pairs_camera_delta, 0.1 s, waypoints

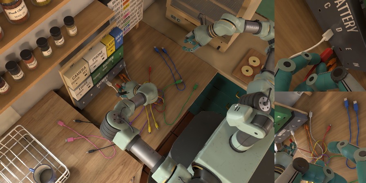R 229 -236 1305, -65 19 74, 72 47 51, 33, tips 0 28 102, 20 11 147, -20 11 147. L -83 -19 1406, -57 -11 81, -51 -72 -46, 15, tips 0 -28 102, 9 -3 145, -8 -3 145. Base. Camera 1333, 2 -45 -89

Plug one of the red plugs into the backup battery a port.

R: position x=+0 y=+0 z=+1 rotation rx=+0.0 ry=+0.1 rz=+0.2 grip=-1 thumb thumb_x=+0 thumb_y=+0 thumb_z=+0 index index_x=+0 index_y=+0 index_z=+0 middle middle_x=+0 middle_y=+0 middle_z=+0 | L: position x=-47 y=+42 z=-41 rotation rx=+1.7 ry=-10.5 rz=-13.8 grip=-15 thumb thumb_x=+0 thumb_y=+0 thumb_z=-1 index index_x=-10 index_y=+1 index_z=-5 middle middle_x=+11 middle_y=+2 middle_z=-6 | base forward=+0 left=+0 turn_left=+0.0
